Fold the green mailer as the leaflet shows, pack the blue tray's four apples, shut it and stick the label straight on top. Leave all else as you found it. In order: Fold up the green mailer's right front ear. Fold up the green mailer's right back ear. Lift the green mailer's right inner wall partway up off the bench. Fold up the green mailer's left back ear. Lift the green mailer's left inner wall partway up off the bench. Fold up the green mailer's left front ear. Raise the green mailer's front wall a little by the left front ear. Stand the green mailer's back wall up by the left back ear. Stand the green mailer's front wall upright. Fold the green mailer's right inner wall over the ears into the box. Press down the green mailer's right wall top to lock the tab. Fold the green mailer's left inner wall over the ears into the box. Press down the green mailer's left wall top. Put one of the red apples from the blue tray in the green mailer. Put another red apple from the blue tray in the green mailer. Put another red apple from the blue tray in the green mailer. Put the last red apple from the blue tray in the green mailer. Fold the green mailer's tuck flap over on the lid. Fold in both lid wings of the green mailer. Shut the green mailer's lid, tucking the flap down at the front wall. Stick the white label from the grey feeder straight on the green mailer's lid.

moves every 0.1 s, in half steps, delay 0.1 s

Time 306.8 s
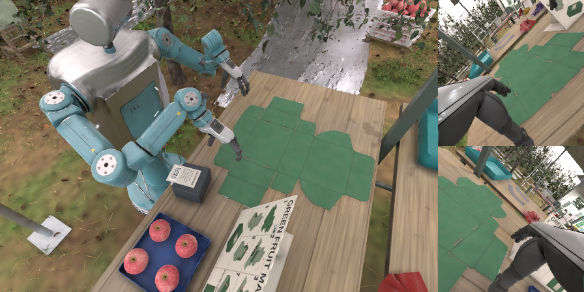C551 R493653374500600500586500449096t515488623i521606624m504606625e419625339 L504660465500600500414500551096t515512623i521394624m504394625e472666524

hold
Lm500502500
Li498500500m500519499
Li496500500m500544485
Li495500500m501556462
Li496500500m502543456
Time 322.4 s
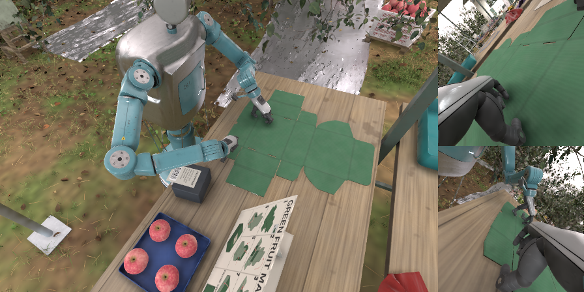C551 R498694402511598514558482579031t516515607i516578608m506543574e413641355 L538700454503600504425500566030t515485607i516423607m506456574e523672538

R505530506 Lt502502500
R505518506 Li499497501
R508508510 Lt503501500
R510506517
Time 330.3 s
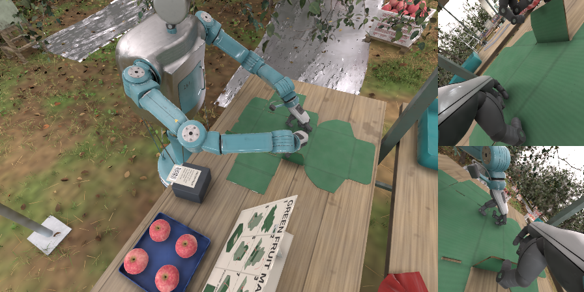C551 R563680393514598511576482562024t518522604i516578608m506543574e470638377 L577700436504600503422501562030t516484607i516421607m506456574e530660517

R532542556t500495502 L497522501
R528550548t499496501
R520562538t498497501
R515558525
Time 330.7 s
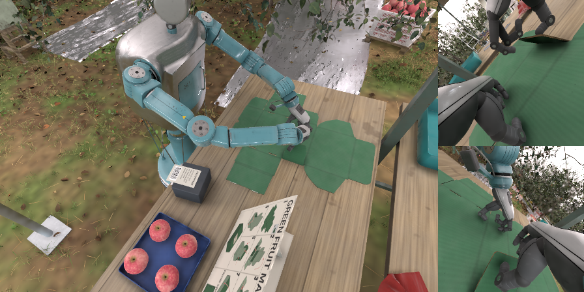C551 R570689406514598511576483562030t518516607i516578608m506543574e476642387 L577700436504600504422501563030t516484607i516422608m506456574e530660517

R503512502t498498500
R493458478 L493516503
R482436456 L483486510i499499501
R474440449t499500500 L466456521t504503500
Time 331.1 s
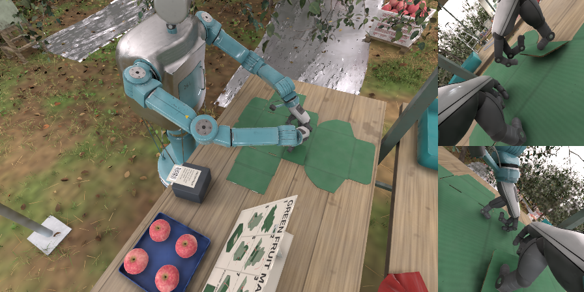C551 R569688405514598511577482562032t516514607i516578608m506543574e475641384 L577700436503600504422500563031t518485607i516421608m506456574e531660518

R476434454t499501500e476468457 L443454541t499500500
R478430461e482464463 L422482561t496499499i500501499e496522570
R465454445502496501500e473478462 L416512566t496498499
R448484423502492501500e461494459 L427526557502502501500
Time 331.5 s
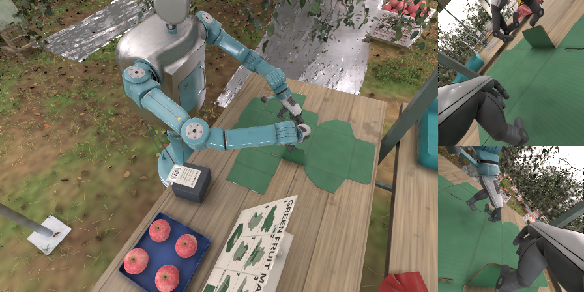C551 R565676397514598511577482562031t515515607i516578608m506543574e471636377 L566693444504600504422501562032t519486607i516421608m506456574e531662527

R436502413500490500500 L453530533
R430510418500490500500 L481530514
R424522431500490500500 L498532503
R417534444501488503500 L500530500
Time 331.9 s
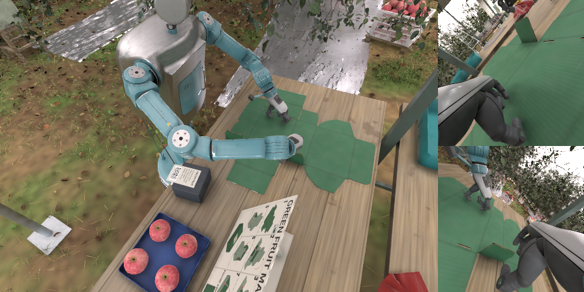C551 R553674380514598512573482566031t515515607i516578608m506543574e461636369 L556699451504600504422500563030t516484607i516422608m506456574e527667536

R411544456499488502500 L500522500
R411552464500488500500
R410554468502488501500
R412552469501488503500e430514479 Lt501501501
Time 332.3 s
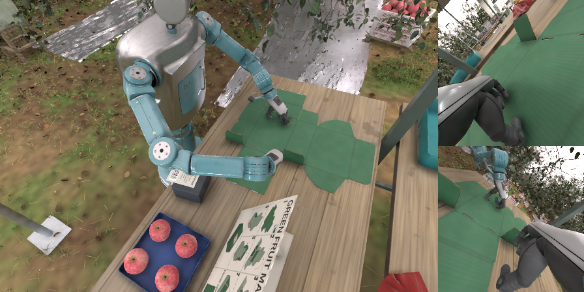C551 R534683371513598512567482572031t515515607i516578608m506543574e446642361 L556700451504600504422500563030t515484607i516422607m506456574e527668536

R412552469501488503500e432508483
R418550471502488501500e439508487
R450532481 Li500500501
R484512492
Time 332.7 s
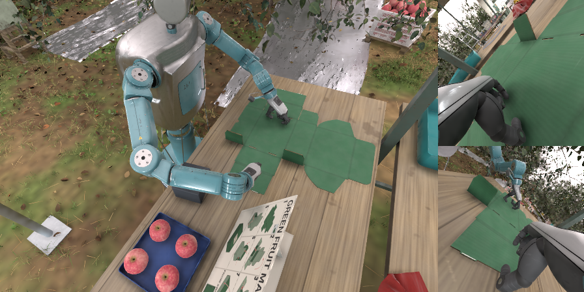C551 R514694364511598514560482578031t515515607i516578608m506543574e430645357 L556700451503600504422500563030t515484607i516422607m506456574e527668536

R501502498
Lt501501500
hold
R505510503
R508526510
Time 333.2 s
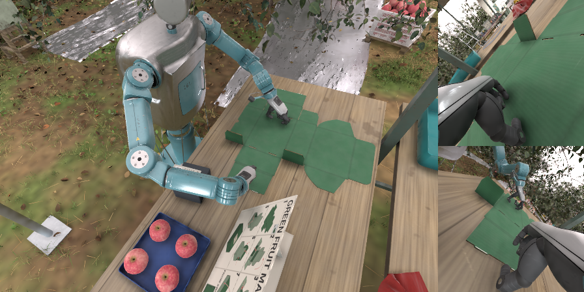C551 R513694364511598514560482578031t515515607i516578608m506543574e430645357 L556700451503600504422500563030t515484607i516422607m506456574e527668536

R509534511 Lt502501500i500499501
R509526508
R509514508
R510510514500498500500
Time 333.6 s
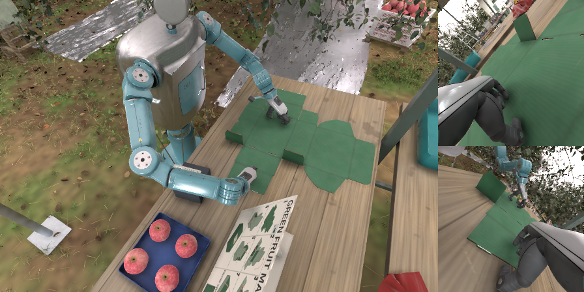C551 R514699366511598514560482578031t515515607i516578608m506543574e431647359 L556700451503600504422500563030t515484607i516422607m506456574e527668536

R511510520500498500500t501501500 Lt502501501
R511508520
R508508513
R508506513
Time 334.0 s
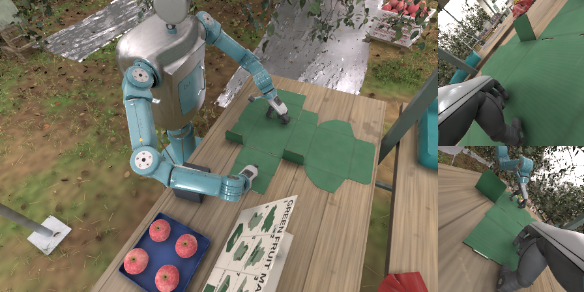C551 R515699368511599513559483579031t515514607i516578608m506543574e432647359 L556700451504600504422500563030t515484607i516422607m506456574e527668536

R507500512t501502499 Li500498501
R507490512
R507474515t502503499 Lt503501500
R511456520t502504498
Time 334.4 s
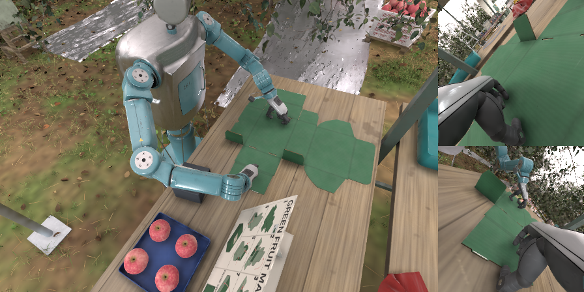C551 R516698368510599513559483579032t515513608i516578608m506543574e431646358 L556700451503600504422500563030t515484607i516422607m506456574e527668536

R515446525
R517446531
R520450538t501505498 Lt504502501
R523458545t501505498 Li499498502
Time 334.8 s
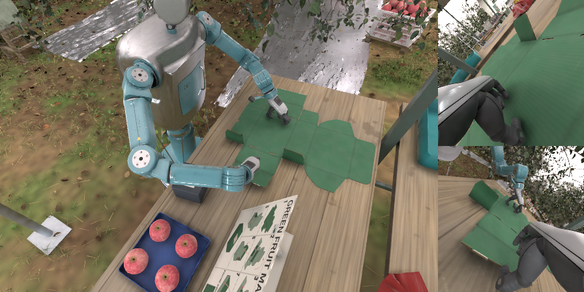C551 R517687372511599513559483579032t516514607i516578608m506543574e432643357 L556700451504600504422500563030t515484607i516422607m506456574e527668536

R517470531506500499500e508490498
R502484501512500493500e491496496
R485502468518500488500
R476520447521500483500t500498501 Lt504502500
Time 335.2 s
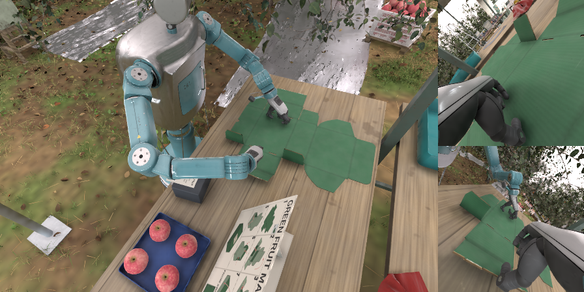C551 R519680376512598516559480578027t517518606i516578608m506543574e432641357 L556700451504600504423501563030t515484607i516422608m506456574e527668536

R474540449524500483500t499497501 Lt505502500
R481558460523500484500
R491560477523500484500
R501550496520500485500
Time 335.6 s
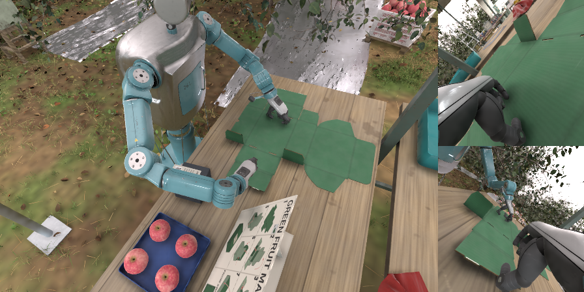C551 R514689366525591533555458573030t516516607i516578608m506543574e429649359 L556700451504600504423501563030t515484607i516422608m506456574e527668536

R511530520515500489500 Li499497501
R520512538509500494500
R526496544504500498500
R527480550e498498499
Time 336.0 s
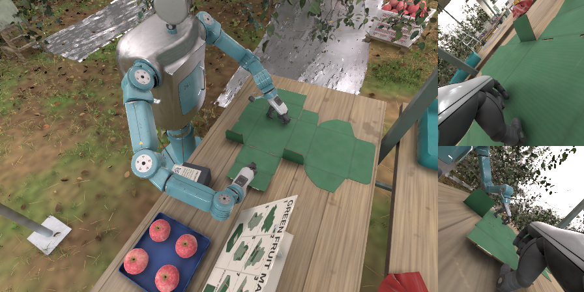C551 R516694369532585542551448568031t516515607i516578608m506543574e430653361 L556700451504600504423501563030t515484607i516422608m506456574e527668536

R522460539e494484491 Lt505503500
R519438530
R517424528496500502500 Lt506503500
R519420532491500506500
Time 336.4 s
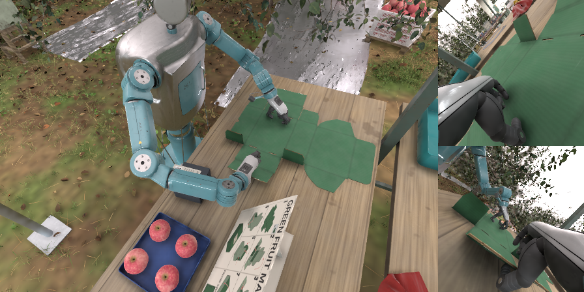C551 R521683379532585542551447568030t516516607i516578608m506543574e429650359 L556700451504600504423501563030t515484607i516422607m506456574e527668536

R523426540489500509500
R529434549488500511500
R534444560486500510500
R537452566486500510500e544466499
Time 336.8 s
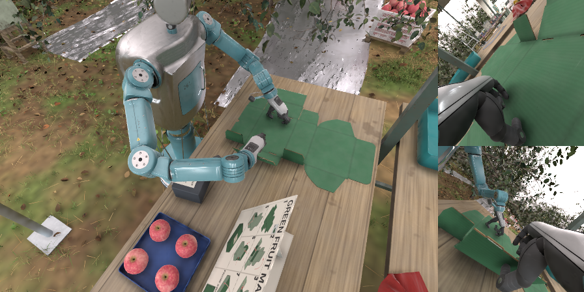C551 R525669388526590534554457572030t516516607i516578608m506543574e434643358 L556700451504600504423500563030t516484607i516422607m506456574e527668536

R538462572489500509500e550470505
R540472573494500505500e553480512
R543480575498500503500
R542490577
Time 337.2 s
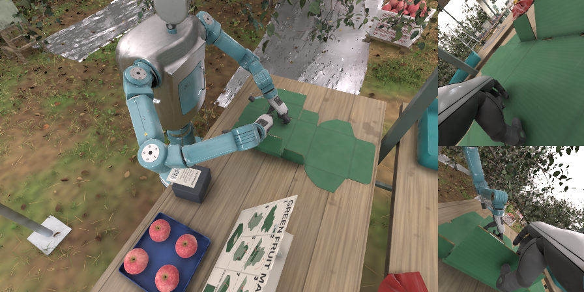C551 R533661403521594528556465575030t516515607i516578608m506543575e445638360 L557700451504600504423500563030t516484607i516422607m506456574e527668536

R533498561
R516504530
R505508506m500499498
hold
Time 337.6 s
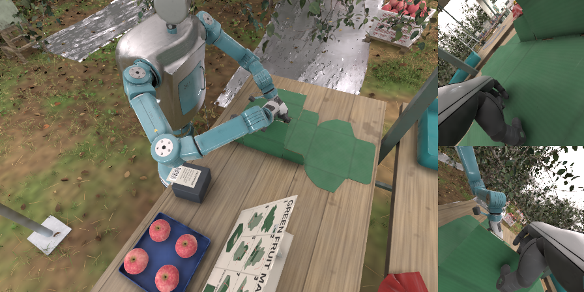C551 R538659413520594527556467576032t515515607i516578608m506544576e451638362 L557700451504600504423500563030t516484607i516421607m506456574e527668536

Rt501501500 Lt505503500
R503508502m500498498
R517514528
R531520557
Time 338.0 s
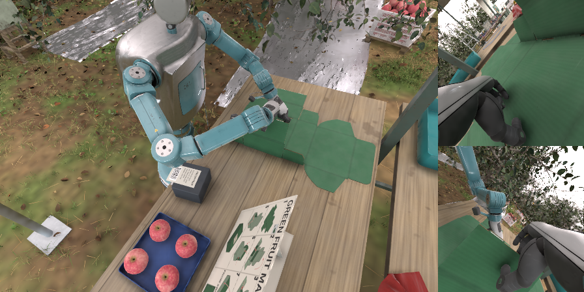C551 R539659414520594527556466575032t515515607i516578608m506545575e452638363 L557700451504600504423500563030t516484607i516421607m506456574e527668536

R539532570t502502500
R533536561m501497498e535512526 Lt504503500
R505514506t502502499
R476486447
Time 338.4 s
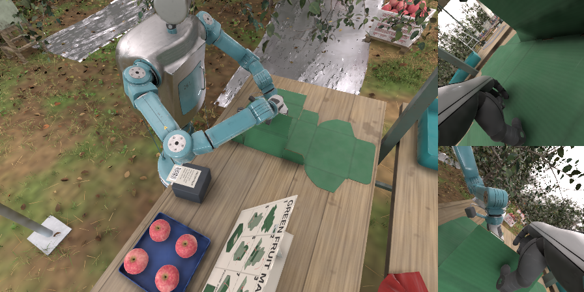C551 R545664427520594527556467576032t515515608i516578608m506544575e459639368 L557700451504600504423500563030t516484607i516421607m506456574e527668536

R456482412
R452492404
R453508402
R454516401e436500473 L497516501
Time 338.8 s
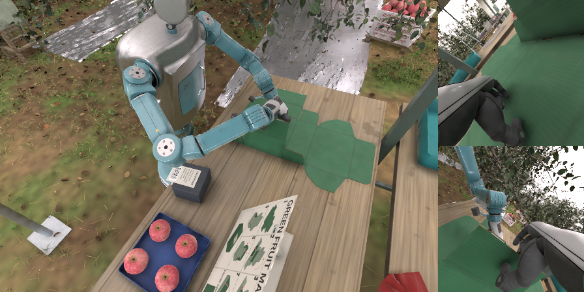C551 R537660410521594527556466575029t517517607i516578608m507542573e447639361 L557700451504600504423500563030t516484607i516421607m506456574e527668536

R456516405505500496500t499500500m500501501e436502476 L503484502500504500500
R456504412509500494500t499499500m499501501 L511450505497512501500
R462470428m499502501 L529438508494522498500t499500500i500500501
R474442449500502500500 L540456513494530498500t497499500i501502499
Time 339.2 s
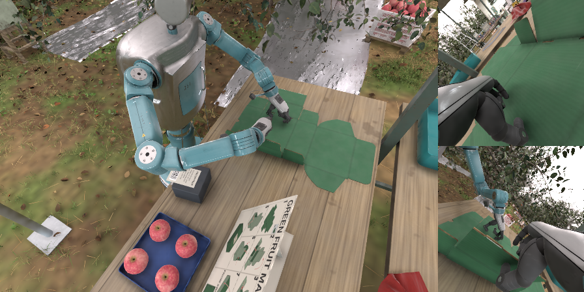C551 R527661391523592531555461574029t516516607i516578608m506543574e435639356 L558694452503600503427501568034t520487608i515419609m506456574e530664538

R505446486494512505500m500501501 L548476515491534499500t497498500
R533468520488524514500 L548486515491536499500i500502499
R545480538486530517500 L548490515491536499500
R546482539486532517500 L549488514491536499500
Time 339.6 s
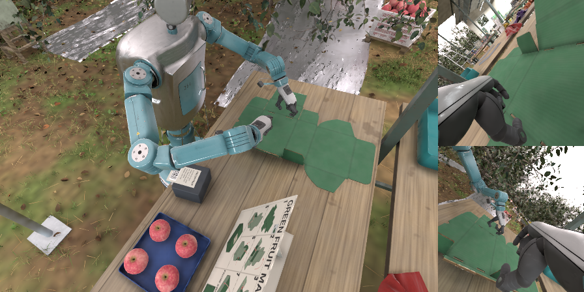C551 R530652390521595523566469569030t516516607i516578608m506544574e439632356 L568688455505600496446506584031t517485608i516421608m506456574e533659545

R546486536486532517500 L549488514491536499500
R545490533487534515500 L549488514492536497500
R543500532491534513500e545468516 L549492517492536497500
R541508528492536512500 L550494515491536499500
